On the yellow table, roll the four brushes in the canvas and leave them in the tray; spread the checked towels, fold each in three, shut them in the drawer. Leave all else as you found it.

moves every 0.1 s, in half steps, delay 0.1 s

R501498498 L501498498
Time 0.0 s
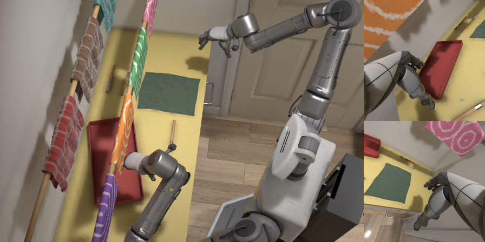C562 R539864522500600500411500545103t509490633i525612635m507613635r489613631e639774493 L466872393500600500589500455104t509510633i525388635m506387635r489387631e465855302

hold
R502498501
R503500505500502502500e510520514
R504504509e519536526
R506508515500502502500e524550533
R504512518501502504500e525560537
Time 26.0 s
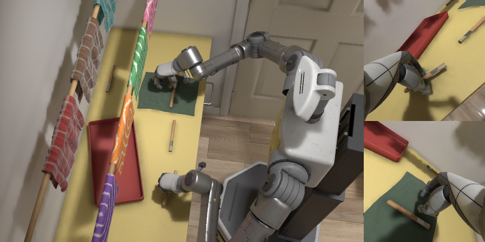C562 R486907508500600500401500512024t515530635i525571636m506571635r489571631e589878542 L494915391500600500595500468000t518460623i518435624m507453571r489456564e528870294

Lt500495498i501505498m500499499r500499498
hold
hold
Rt500499500i500502500m500499499
Rt498491501i499512502m499491494r500495497
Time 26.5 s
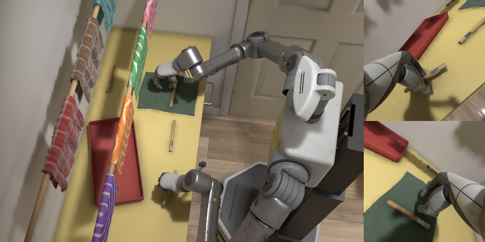C562 R486907508500600500401500512024t515530635i525571636m506571635r489571631e589878542 L494915391500600500595500468000t518460622i519435624m507452570r489455562e528870294

Rt496476502i496527502m499478474r499480484
Rt495468500i496534499m500477456r500470461
Rt495469497i494528496m501487459r501479451
Ri495515496m501499474r501492463 Lt500496498r500499500
Rm501501488r501502479 Lt500496498
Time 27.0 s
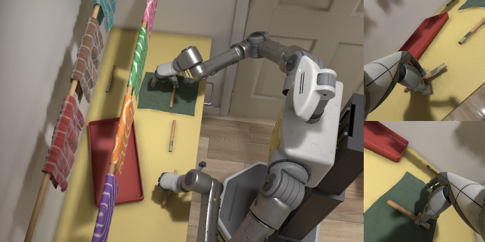C562 R486907508500600500401500512066t509495635i519609635m506546589r489541585e589878542 L494915391500600500595500468000t518460622i519435624m507452570r489455562e528870294

Rr500501492 Lt500496499
Rr500501496 Lt500495499
Rm500500499 Lt500495499
Rr500500499 Lt500495498
Lt500495498
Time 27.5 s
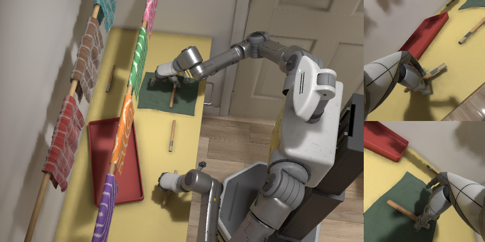C562 R486907508500600500401500512073t509490633i517612634m507547581r489543572e589878542 L494915391500600500595500468001t518460622i519435623m507452570r489454561e528870294

Rt501503501i500497501 Lt500495498
R494498501t501506501i500491502 Lt500495498
R482500504t502509500i500488501 Lt500495499
R467502510t502510500i500487500 Lt500495499
R454502515500502500500t502510500i500489497 Lt499495499
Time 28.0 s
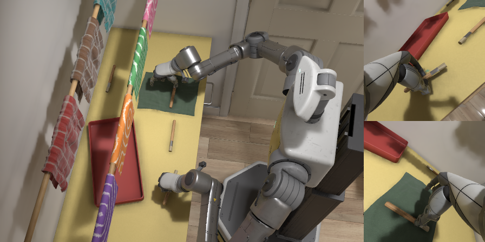C562 R483907508500600500401500512060t510498634i517601636m507547580r489543571e588878542 L494915391500600500595500468001t518460622i519435623m507452570r489454561e528870294

R448502516t502510498i500490494 Lt499495498
R446502515t502511494i499490491 Lt499495498
R446502515500502502500t503510491i500490491 Lt499495498
R446502515t502510490i500490494 Lt499495498
R446502515500502502500t502510494i501490498 Lt499495498
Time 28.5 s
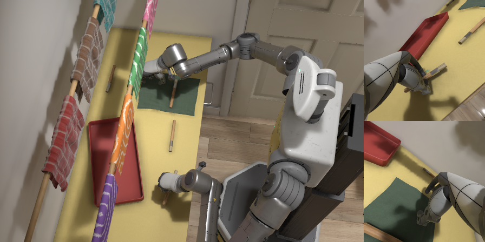C562 R469908512500600500401500513034t513515627i516583625m507547580r489543571e578876539 L494915391500600500595500468001t518460622i519435623m507452570r489454561e528870294

R446502515t502509497 Lt499495498
R448504514500502502500t501507499i501495500 Lt499495498
R448504516t501505500i501496500 Lt499495499
R445504517t500504500 Lt499496499
R443504518500502502500t500498500 Lt499495499
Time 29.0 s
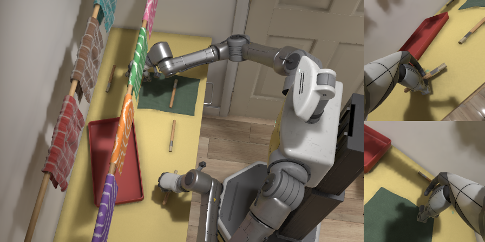C562 R455910517500600500401500514017t516526622i518573624m507547580r489543571e567874534 L494915391500600500595500468001t518460622i519435623m507452570r489454561e528870294

R441504518t499500499i500496498m500500498r500500499 Lt499495498
R441506518t500502500i499500500m499500500r500501500 Lt499495498
R441506518t500503500i500499500m499500500 Lt499495498
R445506517502502501500t500505499i500497499m500500498r500500498 Lt499495498
R448504514t500502500i500501500m500500499r500499500 Lt499495498
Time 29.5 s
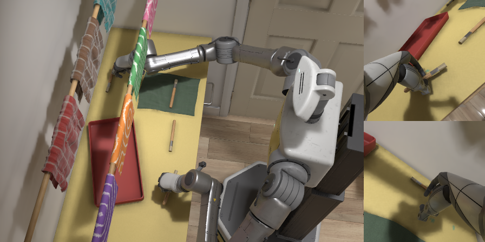C562 R439912521500600499401500515014t516528622i518571624m506547580r489544571e553869527 L494915391500600500595500468001t518460622i519435623m507452570r489454561e528870294

R453504511500502502500m500500501 Lt499495498
R461504509m500500502r500500501 Lt499495498
R469504507 Lt499495499
R475504506 Lt499496499
R480504503 Lt499495499
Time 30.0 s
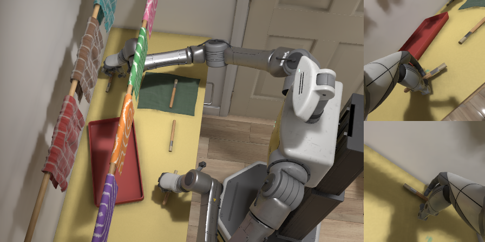C562 R428914524500600500401500516013t516530622i518572624m507547580r489543571e542862518 L494915391500600500595500468001t518460622i519435623m507452570r489454561e528870294

R486502503 Lt499495498
R492500502 Lt499495498
R496498501 Lt499495498
Lt499495498
Lt499495498
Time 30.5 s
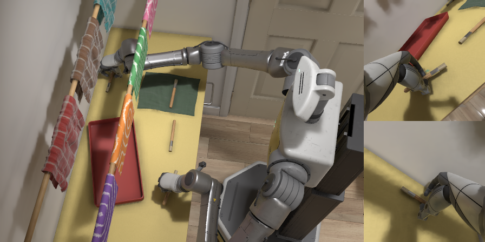C562 R424915525500600500401500516013t516530622i518572624m507547580r489543571e538860514 L494915391500600500595500468001t518460622i519435623m507452570r489454561e528870294

Lt499495498
Lt499495499
Lt499496499
Lt499495498
R502500500 Lt499495498
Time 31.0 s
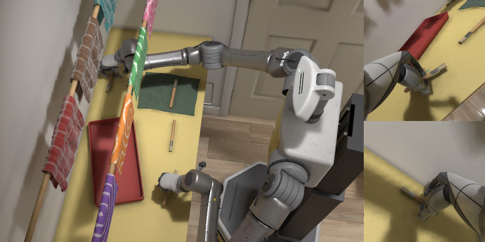C562 R424915525500600500401500516013t516530622i518572624m507547580r489543571e538860514 L494915391500600500595500468001t518460623i519435623m507452570r489454561e528870294

R498504500 Lt499495498
R496510501 Lt498495498
R496514501 Lt498495498
R498516499 Lt498495499
R500512500 Lt498495499
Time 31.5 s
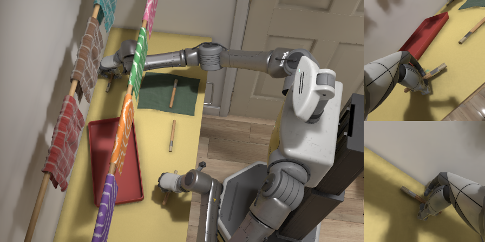C562 R423917525500600500401500516013t516530622i518572624m507547580r489543571e536859512 L494915391500600500595500468001t518460622i519435623m507452570r489454561e528870294

R504512499 Lt498495498
R504512499 Lt498495498
R504510499 Lt498495498
R504504499 Lt498495498
Lt498495498
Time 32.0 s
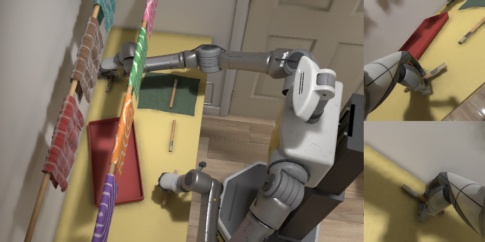C562 R423920525499600500401500516013t516530622i518571623m507547580r489543571e535859509 L494915391500600500595500468001t518460622i519435623m507452570r489454561e528870294

Lt498495498
Lt498495498
Lt498495499
Ri499501501 Lt498495499
Lt498495498
Lt498495498
Rt500504500i500497501 Lt498495498
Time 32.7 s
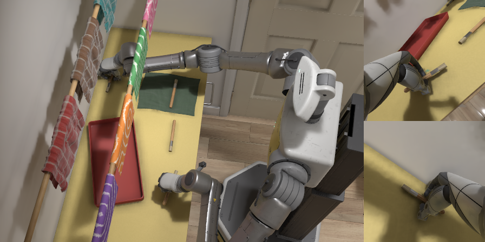C562 R423920525499600500401499516013t516530622i518571623m507547580r489543571e535859509 L494915391500600500595500468001t518460623i519435623m507452570r489454561e528870294

Lt498495498
Rt501505500i501496500 Lt498495498
Rt501505500i501495500 Lt498495498
Lt498495498
Rt501505500i500496500 Lt498495499
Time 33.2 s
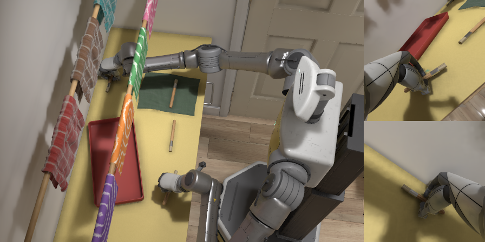C562 R422920525499600500401499516006t517535622i519568623m507547580r489543571e535859509 L494915391500600500595500468001t518460622i519435623m507452570r489454561e528870294

Rt501504500i500496501 Lt498495499
Rt501504500i500496501 Lt498495498
Rt500501500i500499500 Lt498495498
Rt500504498i500496498m500500497r500500498 Lt498495498
Rt500504498r500500497 Lt498495498
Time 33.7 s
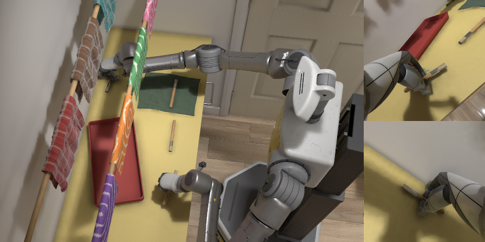C562 R422920525499600500401499516001t518539623i519566624m507547580r489543571e535859509 L494915391500600500595500468001t518460622i519435623m507452570r489454561e528870294

Rt501505498i501495498m500500496r500500497 Lt498495498
Rt500505499m500500497r500500497 Lt498495498
Rt500505499m500500497r500500497 Lt498495498
Rt500504499m500500497r500500497 Lt498495498
Lt498495499
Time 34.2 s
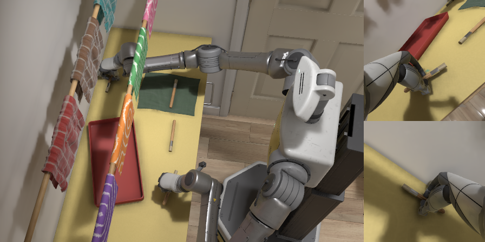C562 R422921525499600500401499516000t518540622i519565623m507547575r489543567e535859509 L494915391500600500595500468001t518460622i519435623m507452570r489454561e528870294

R504502501t500504499m500500497r500501497 Lt498495499
R506498501 Lt498495498
R506492501 Lt498495498
R506486501t500504499m500501498r500501499 Lt498495498
R506480499 Lt498495498
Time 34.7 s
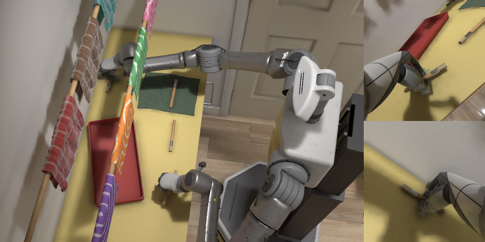C562 R423920525500600500401500516000t518539622i519565623m507547571r489544563e535859509 L494915391500600500595500468001t518460622i519435623m507452570r489454561e528870294

R506480499 Lt498495498
R506480499 Lt498495498
R504482501 Lt498495498
R504482501 Lt498495498
R504486499 Lt498495499
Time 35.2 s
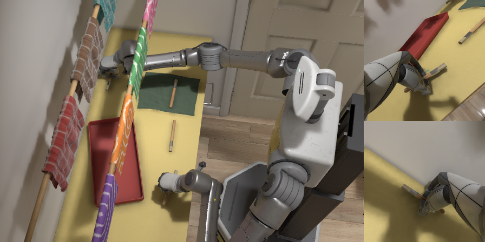C562 R423916525500600500401500516001t518539622i519565623m507548569r489545562e536859512 L494915391500600500595500468001t518460622i519435623m507452570r489454561e528870294

Lt498495499
Lt498495498
Lt498495498
Lt498495498
Lt498495498
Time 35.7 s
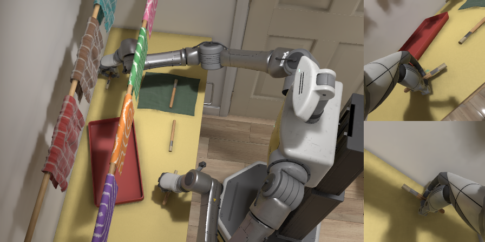C562 R423915525500600500401500516001t518539622i519565623m507548569r489545562e536859513 L494915391500600500595500468001t518460622i519435623m507452570r489454561e528870294

Lt498495498
R504496499 Lt498495498
Lt498495498
Lt498495498
R504498499 Lt498495499
Lt498495499
R508498498 Lt498495498
R516496496e509504512 Lt498495498
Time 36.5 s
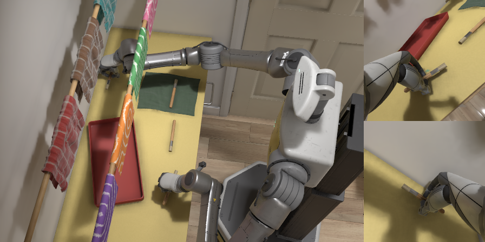C562 R423914524500600500401500516001t518539622i519565623m507548569r489545562e537859513 L494915391500600500595500468001t518460623i519435623m507452570r489454561e528870294

R528494495e523512525 Lt498495498
R544490494 Lt498495498
R553490489 Lt498495498
R557490488 Lt498495498
R558490486 Lt498495498
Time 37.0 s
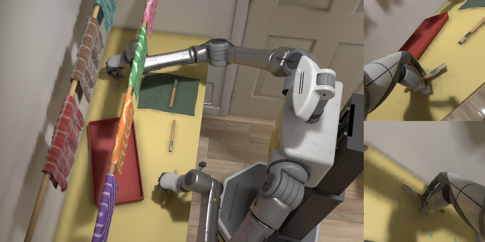C562 R432913523499600500401499516001t518539622i519565623m507548569r489545562e545864521 L494915391500600500595500468001t518460622i519435623m507452570r489454561e528870294

R560492484t500505498r500501500 Lt498495498
R560494484 Lt498495499
R560494486 Lt498495499
R562494483 Lt498495498
R568496482 Lt498495498
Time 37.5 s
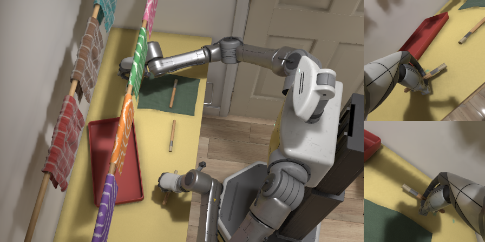C562 R447911519499600500401499516001t518539622i519565623m507548569r489546562e559872529 L494915391500600500595500468001t518460623i519435623m507452570r489454561e528870294

R571498479e549516525 Lt498495498
R573496478 Lt498495498
R574496476 Lt498495498
R576498476 Lt498495498
R574498476 Lt498495498
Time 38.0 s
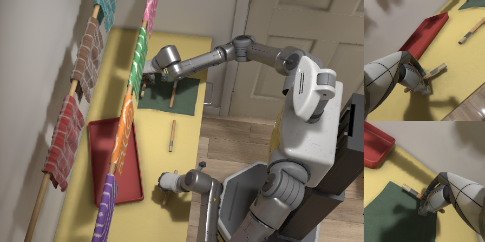C562 R466911513499600500401499516001t518539622i519565623m507548569r489546562e573877536 L494915391500600500595500468001t518460622i519435623m507452570r489454561e528870294

R571498477 Lt498495499
R567498478 Lt498495499
R561500481 Lt498495498
R556500485 Lt498495498
R548500486 Lt498495498
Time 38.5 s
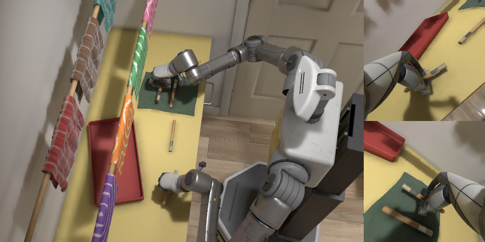C562 R483911508499600500401499516001t518539622i519565623m507548569r489546562e586881539 L494915391500600500595500468001t518460622i519435623m507452570r489454561e528870294

R542500488 Lt498495498
R539502491 Lt498495498
R539506491t500505499 Lt498495498
R535508492t500505499e524502505 Lt498495498
R531510493t500505499e522502505 Lt498495498
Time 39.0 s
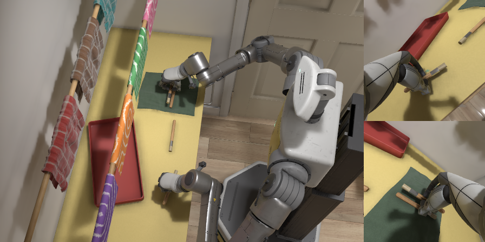C562 R494912505499600500401499516001t518539622i519565623m507548569r489546562e595883540 L494915391500600500595500468001t518460622i519435623m507452570r489454561e528870294

R527510493t500504498 Lt498495499
R523512494t500504498 Lt498495499
R518508496t500504498 Lt498495498
R512506497t500505499 Lt498495498
Rt500505499 Lt498495498
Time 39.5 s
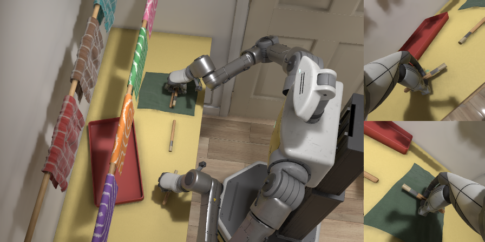C562 R499914504499600500401499516001t518539622i519565623m507548569r489546562e601884540 L494915391500600500595500468001t518460622i519435623m507452570r489454561e528870294

Rt500505499 Lt498495498
Rt500504498 Lt498495498
Rt500504498 Lt498495498
Rt500504498 Lt498495498
Rt500505499 Lt498495498
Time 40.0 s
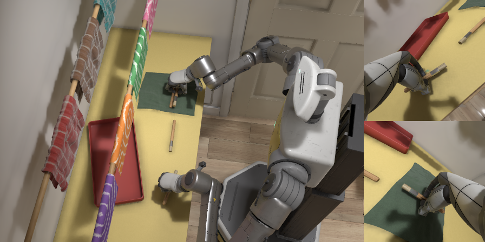C562 R499915503500600500401500516001t518539622i519565623m507548569r489546562e601884540 L494915391500600500595500468001t518460622i519435623m507452570r489454561e528870294

Rt499505499 Lt498495499
Rt499505499 Lt498495499
Rt500504498 Lt498495498
R500500502t499505498 Lt498495498
Rt499505498 Lt498495498
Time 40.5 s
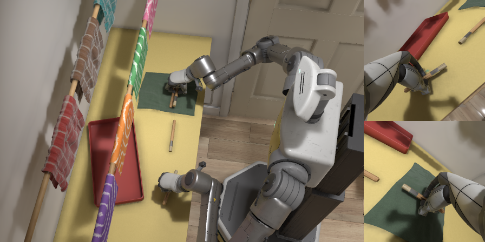C562 R499915504500600500401500516001t518539622i519565623m507548569r489546562e601884540 L494915391500600500595500468001t518460622i519435623m507452570r489454561e528870294

R502498500t499504499 Lt498495498
Rt499504499 Lt498495498
Rt499504499 Lt498495498
R502502500t499505498 Lt498495498
R500504500t499505498 Lt498495498
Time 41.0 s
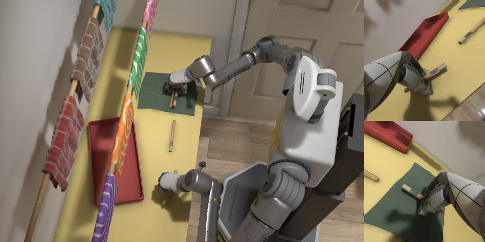C562 R499915504500600500401500516001t518539622i519565623m507548569r489546562e601884540 L494915391500600500595500468001t518460622i519435623m507452570r489454561e528870294

R500506500t499505498 Lt498495499
R500506500t499504499 Lt498495499
R502504500t499504499 Lt498495498
Rt499504499 Lt498495498
Rt499505498 Lt498495498
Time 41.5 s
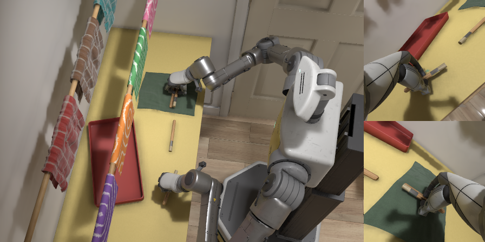C562 R499917504500600500401500516001t518539622i519565623m507548569r489546562e602885540 L494915391500600500595500468001t518460622i519435623m507452570r489454561e528870294

Rt499505498 Lt498495498
Rt499504499i500496499 Lt498495498
Rt500502500i500498500 Lt498495498
Rt500499500i501500500 Lt498495498
Ri500500499 Lt498495499
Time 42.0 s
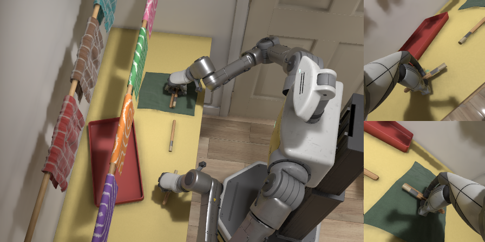C562 R499917504500600500401500516001t518539623i518565624m507548569r489546562e602885540 L494915391500600500595500468001t518460622i519435623m507452570r489454561e528870294

Ri500501499 Lt498495499
Rt500499500 Lt498495498
Rt500498500i500502500 Lt498495498
Rt499496500i499504500 Lt498495498
Rt499494500m500499503r500499503 Lt498495498
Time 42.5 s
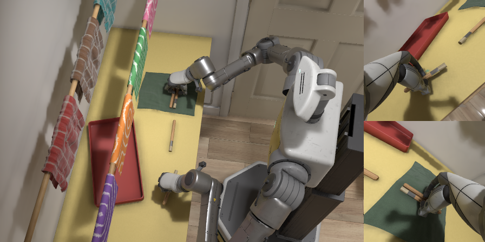C562 R499917504500600500401500516004t517537622i519567623m507548569r489546562e602885540 L494915391500600500595500468001t518460622i519435623m507452570r489454561e528870294

Rm500499506r500499505 Lt498495498
Ri500500501m500499508r500498507 Lt498495498
Rt500499500m500500507 Lt498495498
Rr500499504 Lt498495498
Lt498495498
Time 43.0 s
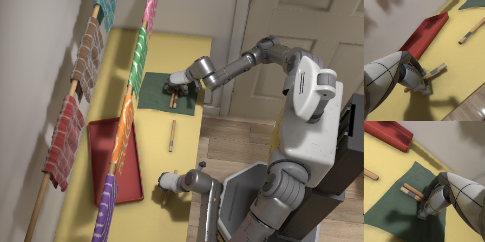C562 R499917504500600500401500516010t517531622i518570624m507547578r489544569e602885540 L494915391500600500595500468001t518460622i519435623m507452570r489454561e528870294

Rm500500501 Lt498495499
Rm500500501 Lt498495499
Lt498495498
Lt498495498
R502496500 L502494508t498495498
R502490500 L503490522t498495498
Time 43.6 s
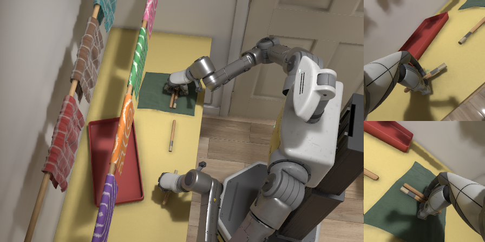C562 R499917504500600500401500516010t517531622i518570624m507547580r489544571e602885540 L494915391500600500595500468001t518460622i519435623m507452570r489454561e528870294

R500484500 L503484540500498500500t498495498e469514544
R499480502 L505480554500496500500t498495498
R497478505 L505476565500494500500t498495498
R496480507 L506478568500494500500t498495499
R488482519 L506482568500496500500t498495499
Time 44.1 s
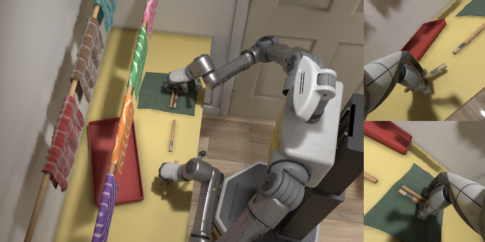C562 R499913504499600500401500516010t517531622i518570624m507547580r489544571e600884541 L495911402500600500595500470001t518460622i519435623m507452570r489454561e521875307

R477482534500502500500 L508488570500496500500t498495498e467520586
R466482555 L507492572500496500500t498495498e471518587
R459484569 L507496574500496500500t498495498e478518588
R455486577 L508498578500496500500t498495498e483516591
R453488577500502500500 L509498580500496500500t498495498e485514592
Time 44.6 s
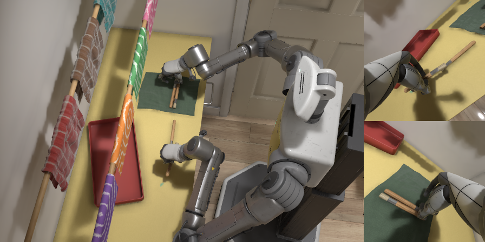C562 R492909515500600500401500517010t517531622i518570624m507547580r489544571e597878545 L496908421500600500597500474001t518460622i519435623m507452570r489454561e513881329

R456492574 L510498584t498495498e487510593
R459496567500502502500 L510500584500496502500t498495498e491508593
R460498563 L508498586t498495498e496504594
R461500561502502501500 L508496586502496500500t498495499e498500593
R461500561502504501500 L510498586502496500500t498496499e501496590
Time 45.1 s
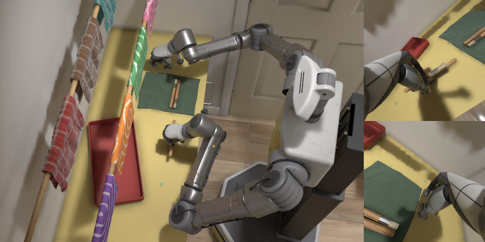C562 R480908534500600499402500518010t517531622i518570624m507547580r489544571e591872548 L498909443500600499597500478001t518460622i519435623m507452570r489454561e511883353

R459502559 L510498586t498495498e504492587
R459504559 L510498584502498501500t498495498e495476583
R458506557500502502500 L509496580502496500500t498495498e479456577
R464508548500504502500 L508496576t498495498e473442574
R471506536 L509496572500496500500t498495498e476436572
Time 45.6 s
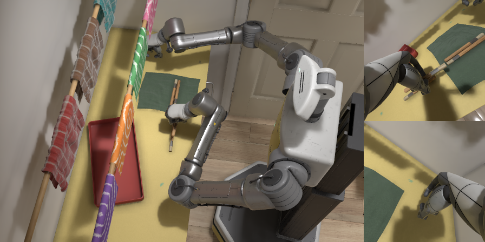C562 R469910550500600499402500520010t517531622i518570624m507547580r489544571e582867547 L500909466500600500598500481001t518460622i519435623m507452570r489454561e509878376

R484502520 L508496566t498495498e479434567
R496498507 L509496562502498501500t498495499e488444562
R502498500502500500500 L508498558502498501500t498495499e503466557
L506500552502498500500t498495498e514482552
L505504548t498495498
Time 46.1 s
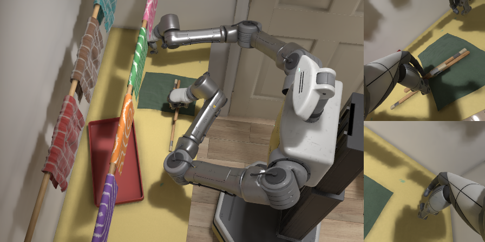C562 R464911556500600500402500521010t517531622i518570624m507547580r489544571e578866546 L502909484500600499599500483001t518460623i519435623m507452570r489454561e506864393

L505508546502498500500t498495498
L506510544t498495498e518486543
L508512541t498495498e510472543
L505516540t498495498e508464541
L504516536t498495498e510466541
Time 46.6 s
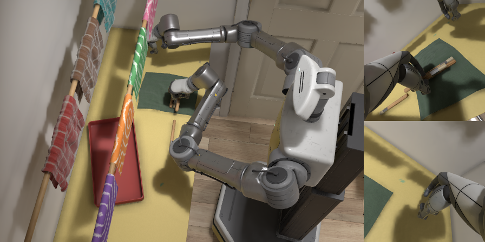C562 R464911556500600500402500521010t517531622i518570624m507547580r489544571e578866546 L503911496500600499599499485001t518460622i519435623m507452570r489454561e510860405

L505512528t498495499e508472533
L505510519t498496499e506478525
L502504510502498500500t498495498e506488515
Lt498495498
L501498498t498495498
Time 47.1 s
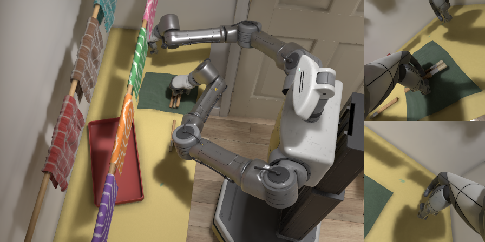C562 R464911556500600500402500521010t517531622i518570624m507547580r489544571e578866546 L504915504500600500599500485001t518460623i519435623m507452570r489454561e512854412

Lt498495498
Lt498495498
Lt498495498
Lt498495499
Lt498495499
Lt498495498
